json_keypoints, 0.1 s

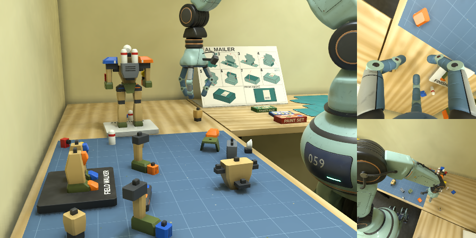R 189 -433 907, 0 1 -100, 97 -24 0, 52, tips 0 -34 146, 30 17 147, -30 17 147. Base. Camera 776 585 1099, -45 -86 -23, -89 46 0
{"arm": {"points": [188.9, -433.9, 1027.4, 153.7, -424.1, 907.5, 224.1, -441.2, 907.3], "thumb": [0.0, -34.1, 146.0], "index": [29.6, 17.2, 146.6], "middle": [-29.8, 17.0, 146.7]}, "base": [0.0, 0.0, 0.000]}

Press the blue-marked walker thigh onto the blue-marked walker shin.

{"arm": {"points": [152.3, -478.1, 1013.4, 117.2, -467.0, 893.5, 186.7, -488.5, 893.2], "thumb": [0.0, -34.2, 146.0], "index": [29.5, 17.2, 146.7], "middle": [-29.8, 16.9, 146.8]}, "base": [0.2, 0.1, 0.000]}
